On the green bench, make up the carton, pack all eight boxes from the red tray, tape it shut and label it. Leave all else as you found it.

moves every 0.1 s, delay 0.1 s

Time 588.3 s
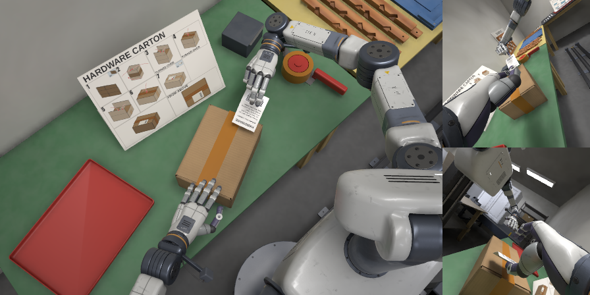C568 R522757392474571435473429434059t514511623i524584625m507585625r490540566l479539560e595715391 L482767306516593533460536416033t555408566i527366607m505354610r483367608l459386595e437709197

Rt501501501
hold
hold
Rt500499500
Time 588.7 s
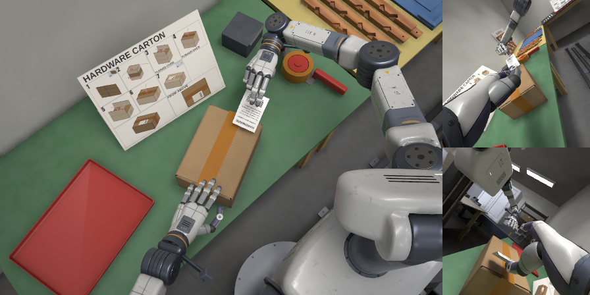C568 R522757392474571435473429434058t515512624i524584625m507585625r490540566l479539560e595715392 L482767306516593532460536416033t556408566i527366607m505354610r483367608l459386595e437709197

R499500497 L500501500
R494500486500499500500 L503507503
R488500474500498500500t500498500 L506512505500499500500
R484500466500497500500t500498501e503499500 L508514506
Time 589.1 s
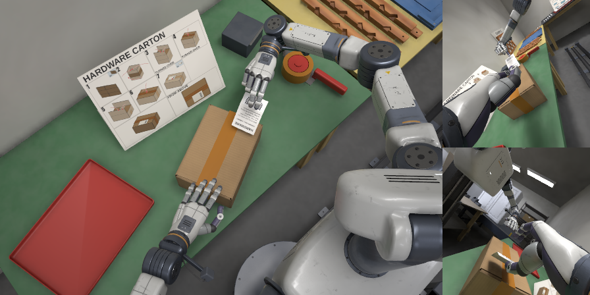C568 R521757389474571434474429434058t515511624i524584625m507585625r490540566l479539560e595715391 L483768307516593532460536416033t555408566i527366607m505354610r483367608l459386595e437710197

R483500462500497500500e500499501 L508515507500498500500
R483500460500497500500 L508515507
R483500461499498500500 L507515507500498500500
R484501464499498500500 L507514506
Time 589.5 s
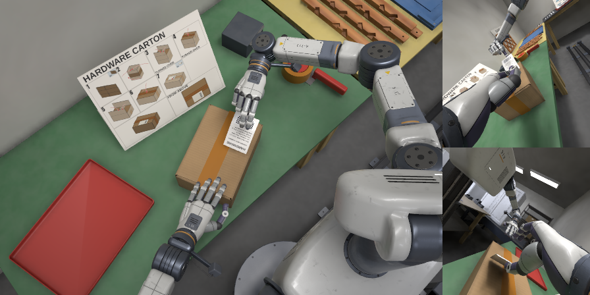C568 R513757372478571433477430433061t515509625i524584625m507585625r490540566l479539560e596715391 L486775310515593533462536415033t555408566i527366607m505354610r483367608l459386595e438718200

R486503468500498501500 L507513506
R491509479 L504508504500499501500
R497515492 L502503501
R500518500t500500499
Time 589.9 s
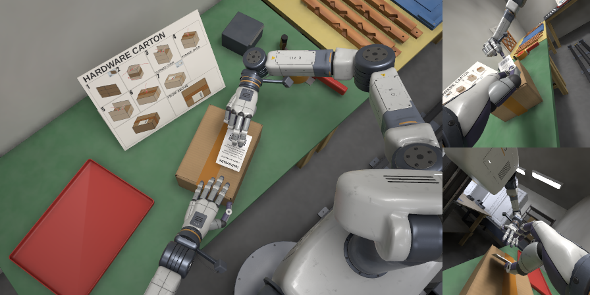C568 R508760361479571433479429432060t515509625i524584625m507585625r490540566l479539560e594717391 L488780312514593533464536414033t555408566i527366607m505354610r483367608l459386595e440725202

R502517504500500500500
R502516504
R501516504
R501516503
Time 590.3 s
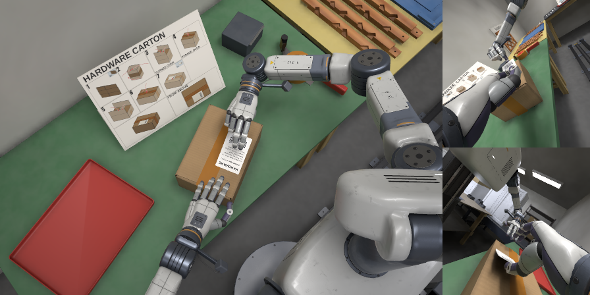C568 R509767362479571433479429433060t515509624i524584625m507585625r490540566l479539560e592721389 L489780312514593533464536414033t555408566i527366607m505354610r483367608l459386595e440725202

R501514502
R501508501
hold
hold
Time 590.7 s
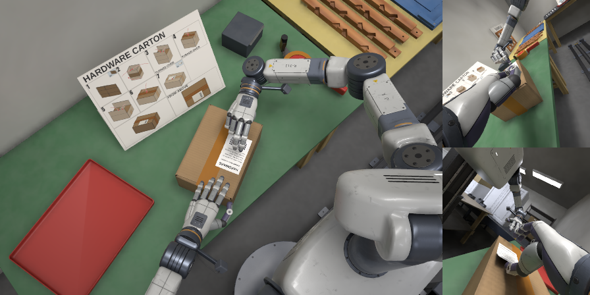C568 R509771363479571433479429433061t515509624i524584625m507585625r490540566l479539560e590723388 L489780312514593533464536414033t555408566i527366607m505354610r483367608l459386595e440725202

Rt500501501
hold
R500500500 L502504506
L506511515501500499500
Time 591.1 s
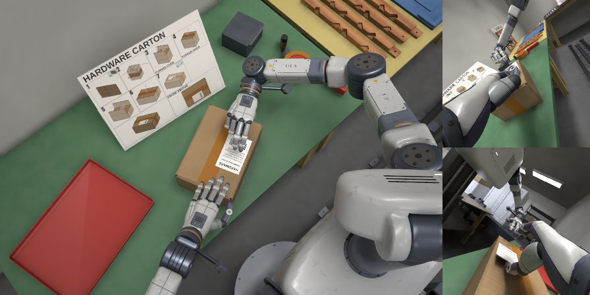C568 R509771363479571433479429432060t515509625i524584625m507585625r490540566l479539560e590723388 L489780312514593533464536414033t555408566i527366607m505354610r483367608l459386595e440725202

L510516523e504524522
L512519527501500500500e506527526
L511518528501500500500e508526526
L511516525
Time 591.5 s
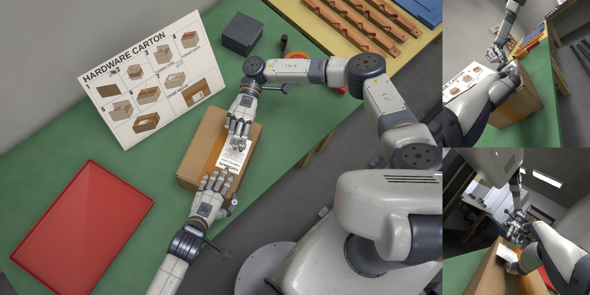C568 R509771363479571433479429432060t515510625i524584625m507585625r490540566l479539560e590723388 L492786320515593534464537414033t556408566i527366607m505354610r483367608l459386595e442734210

L508516518
Rt500500499 L504520509
L501523502
Rt500499499 L500527499m499501500
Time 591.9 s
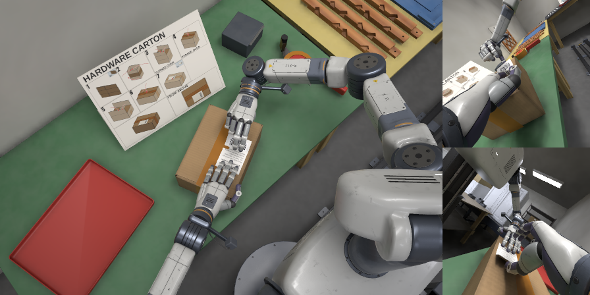C568 R509771363479571433479429432059t515510625i524584625m507585625r490540566l479539560e590723388 L496792328515592535464539415034t555408566i527364606m505354609r483364606l459386595e445741218

L500526499m499502501
Rt501499500 L500522499m499504503
Lm499509507
Lm500513511
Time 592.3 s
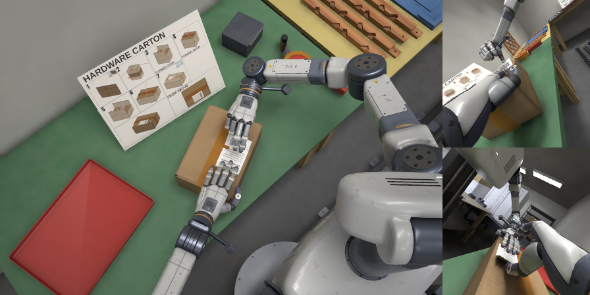C568 R509771362479571433479430432061t514509624i524584625m507585625r490540566l479539560e590723388 L496795329516589542465545418039t555408566i527359600m504350604r482359601l459382591e447743216

Rt502500501 Lm500515512
L499517499490500502500m500514512
L499510499
Rt502501500 L499499499m501513511
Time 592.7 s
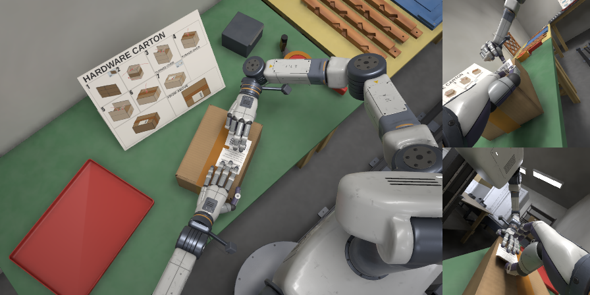C568 R509771362479571433479430432061t514508625i524584625m507585625r490540566l479539560e590723388 L496795329516589543465546419038t555408566i527359601m504351606r482360602l459383591e447743216

L501491502
L503486508m501512510
L506488516m501511509
Rt499500500 L510494525m500504504
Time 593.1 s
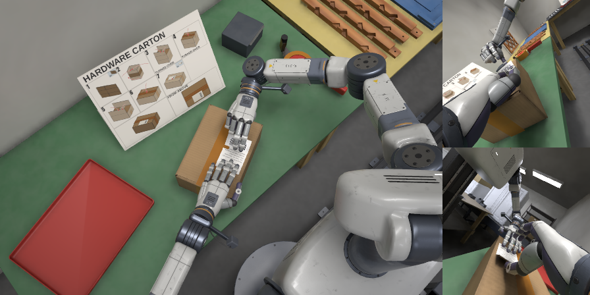C568 R509771363479571433479429432060t516509624i524584625m507585625r490540566l479539560e590723388 L496790331515592537464540416030t555408566i527365607m505361615r483367608l459386595e446743218

L510505523m499495497
L505517513m498487489
L501524503m498487488
L499528499m498492491r500502502
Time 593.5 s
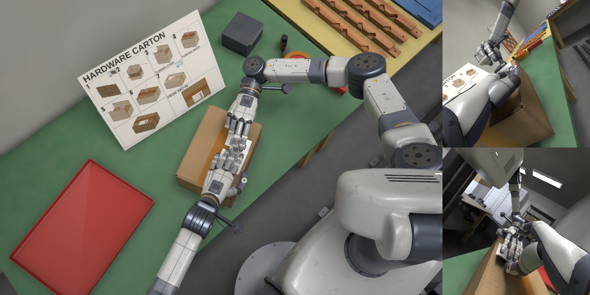C568 R509771363479571433479429432060t515509624i524584625m507585625r490540566l479539560e590723388 L500792338515592537464540416035t555408566i527364605m504353608r483364606l459386595e448747227

L500526498m500497495r500506505
L500522499m501504503r500507506
Lm501506506
Lm501508508
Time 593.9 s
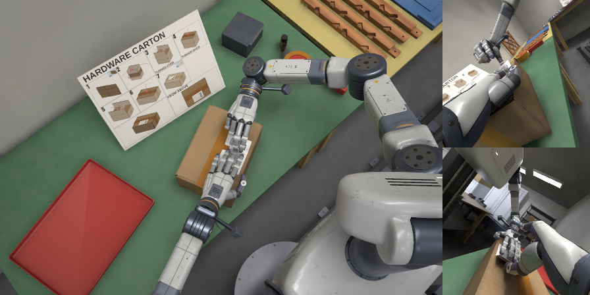C568 R509771362479571433479430432060t515509624i524584625m507585625r490540566l479539560e590723388 L500795338516590542464544418039t555408566i527358600m503348603r482359601l459382591e450749225

Lm502509510
Lm503510510
Lm503511511
Lm504515513
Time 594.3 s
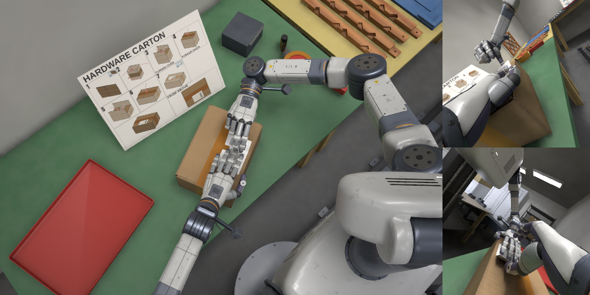C568 R509771362479571433479430432060t515509624i524584625m507585625r490540566l479539560e590723388 L500795338516589543465546418039t555408566i527359600m504350605r482359601l459382591e450749225

hold
R500501503
R501501506 Lm504515512
R502501509
R502501510
R502501509 Lm503515513
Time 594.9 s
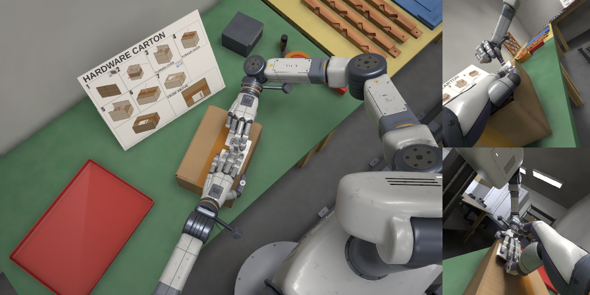C568 R510771364479571433479430432060t515509624i524584625m507585625r490540566l479539560e590723388 L500795339516589543465546418038t555408566i527359601m504351606r482360602l459383591e450749225

hold
hold
Lm502514512
Lm502513511
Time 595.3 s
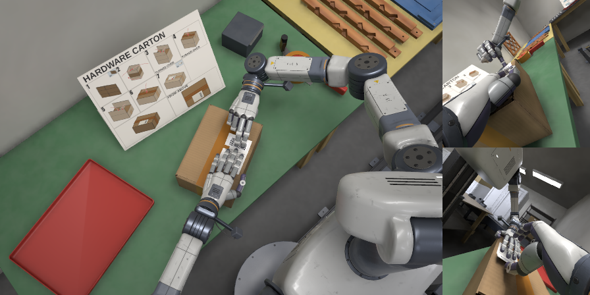C568 R511771365479571433479430432060t515509624i524584625m507585625r490540566l479539560e590723389 L500795339516589543465546418038t555408566i527359601m504350606r482360602l459383592e450749225

Lm502512510
Lm502511509
R499502503 Lm502510509
R499502505 Lm502511510
Lm502513511
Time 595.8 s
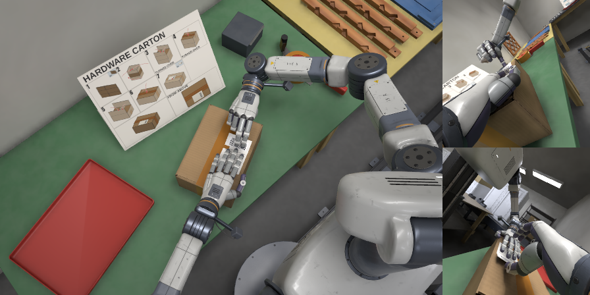C568 R511771365479571433479430432060t515509624i524584625m507585625r490540566l479539560e590723389 L500795339516589543465546418038t555408566i527359601m504350606r482360602l459383592e450749225

Lm502512511
Lm502512510
hold
Lm502511510
R500502506 Lm502512511
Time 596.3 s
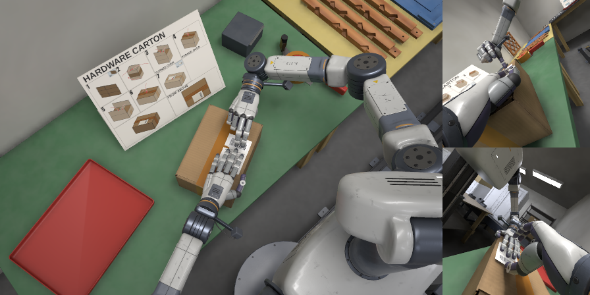C568 R511771366479571433479430432060t515509624i524584625m507585625r490540566l479539560e590723388 L500795339516589543465546418038t555408566i527359601m504350606r482360602l459383592e450749225

R504501513 Lm502513511
R507500520 Lm502512510
R509501524 Lm502511509
R507505521 L500515499
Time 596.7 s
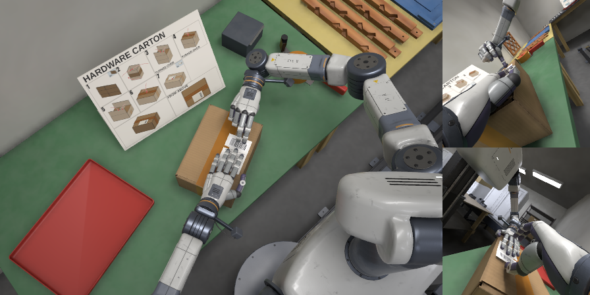C568 R512771370478571433479430432060t515509624i524584625m507585625r490540566l479539560e590722389 L500795339516589543465546418038t555408566i527359601m504350606r482360602l459383592e450749225

R504511513 L500508501m502513511
R501513506 L502504505m502514512
R500510503 L505506512m502515512
Rt499493500 L507509517
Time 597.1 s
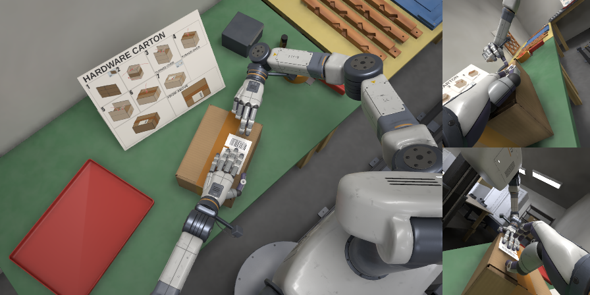C568 R514773376478571433479430432054t516515624i524584625m507585625r490540566l479539560e587723388 L500794339516590541465544417035t556408566i527362603m505353609r482362604l459385594e450749226

Rt499491500 L507510518m501511508
Rt499489500 L506513516m499510507r501504503
Rt499487500 L504520511m498509506
Rt499486500 L502524506m497509506
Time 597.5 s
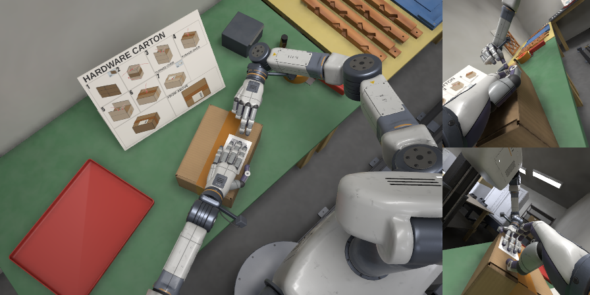C568 R515773376479571433479430432053t516516624i524584625m507585625r490540566l479539560e587723388 L503793346516590541465544417034t556408566i527363604m506355610r482364605l459386594e452751233

Rt499485500 L501523503m496510508
Rt499485500 Lm496511510
Rt499485500 Lm496509509r501506505
Rt499485500
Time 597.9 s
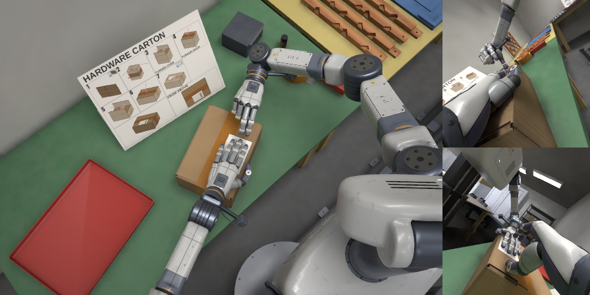C568 R514773376479571433479430432056t515513624i524584625m507585625r490540566l479539560e587723388 L504795347516588544465547419036t555408566i526361602m504353607r482362603l459384593e453753233

Rt499484500 Lm498513511
Rt498483500 Lm499514511
Rt498482500 Lm500513511
Rt498481499 Lm501513510
Lm501512509
R501502505t498480498 L499509502m502511509
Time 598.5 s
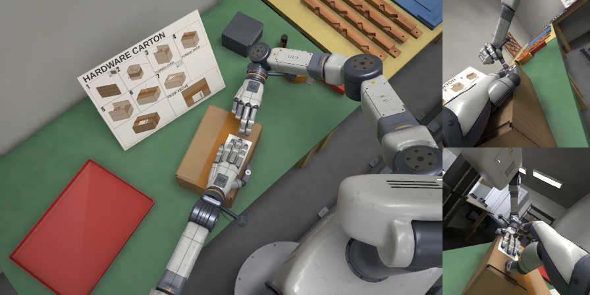C568 R514772376478571433479430432057t515513625i524584625m507585625r490540566l479539560e587723388 L504795347516588544465547419036t555408566i526361602m504352608r482362603l458384593e454753233

R503493509t498480498 L499496501m502512509
R505483515 L498484499m502513510
R507476517 L497475495m501512509
R509470521t501505501 L491471479m500507505
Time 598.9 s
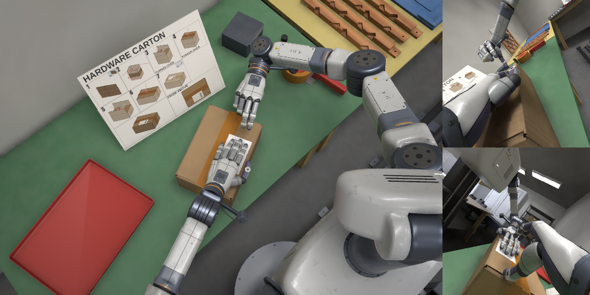C568 R516768380479571433478430432075t513495623i524584625m507585625r490540566l479539560e589721389 L503790346515591537464540416030t555408566i527365607m506361615r483367608l459386595e452751234

R511469525t501513501 L484472461m499496497
R510473525t501514501 L479475449m499491493
R509479521 L477477444m499491493
R506488513t501504500 L476477444m499494495
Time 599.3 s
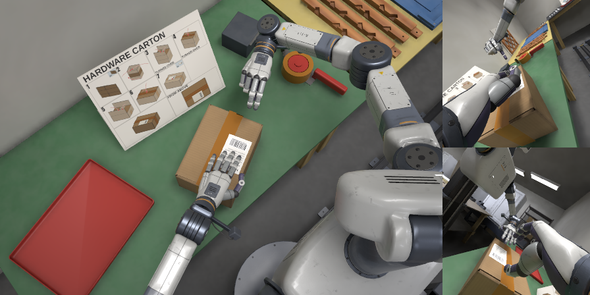C568 R520756390478571433479429432063t515506624i524584625m507585625r490540566l479539560e590715391 L496779330514592535464538415031t555408566i527366607m505359613r483368608l459386595e445742222

L477477444
L480479449
L483482457
L488489474
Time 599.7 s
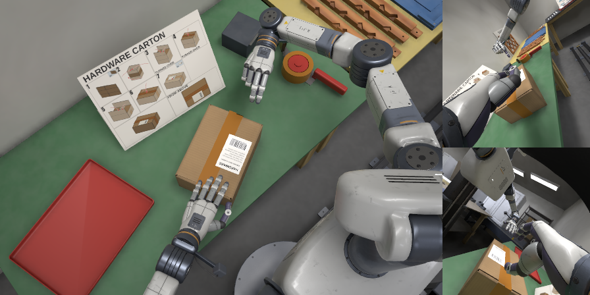C568 R521753392479571433479429433061t515509624i524584625m507585625r490540566l479539560e590714392 L488770310514593535464538415033t555408566i527366607m504355610r483368608l459386595e439719199

R500501501 L495496490
hold
hold
hold
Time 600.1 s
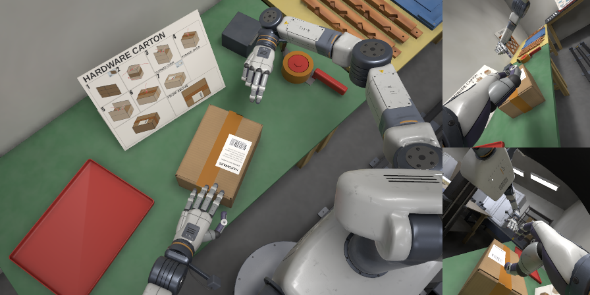C568 R521754392479571433479429433061t515509624i524584625m507585625r490540566l479539560e590714392 L485767303515593535464538415033t556408566i527366607m504355610r483368608l459386595e439710192

L500501500
hold
R500500499
R500499498 L500501501
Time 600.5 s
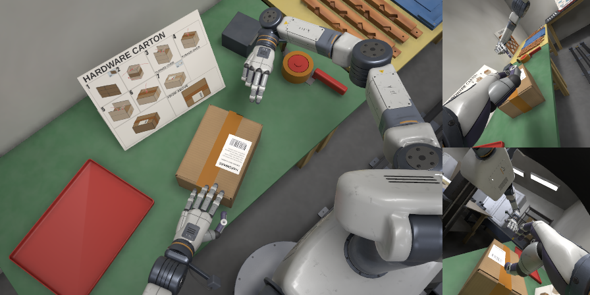C568 R521754392479571433479429432061t515509624i524584625m507585625r490540566l479539560e590714392 L485767303515593535464538415033t555408566i527366607m504355610r483368608l459386595e439710192

hold
hold
hold
hold
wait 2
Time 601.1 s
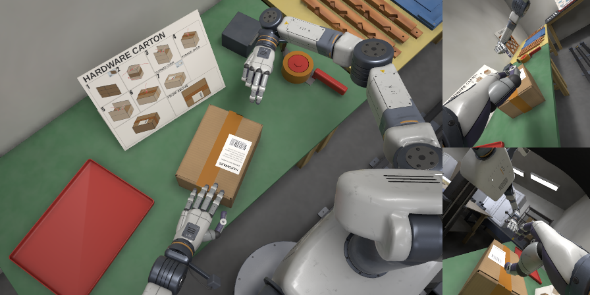C568 R521753392479571433479429432061t515509624i524584625m507585625r490540566l479539560e591713392 L485768303515593535464538415033t555408566i527366607m504355610r483368608l459386595e439710193

hold
hold
hold
hold
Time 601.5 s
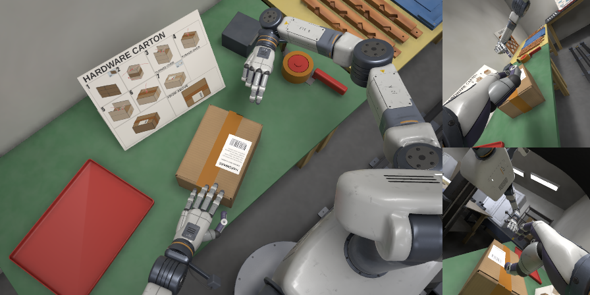C568 R521753392479571433479429432061t515509624i524584625m507585625r490540566l479539560e591713392 L485768303515593535464538415033t556408566i527366607m504355610r483368608l459386595e439710193

hold
hold
hold
hold
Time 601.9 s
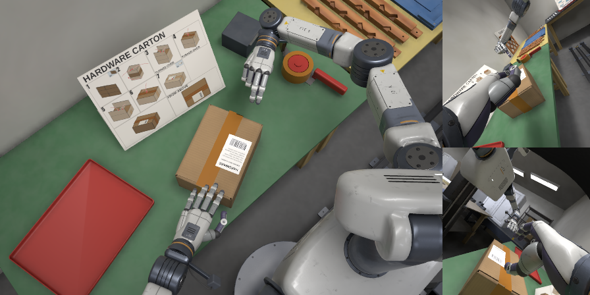C568 R521753392479571433479429433061t515509624i524584625m507585625r490540566l479539560e591713392 L485768303515593535464538415033t555408566i527366607m504355610r483368608l459386595e439710193

done
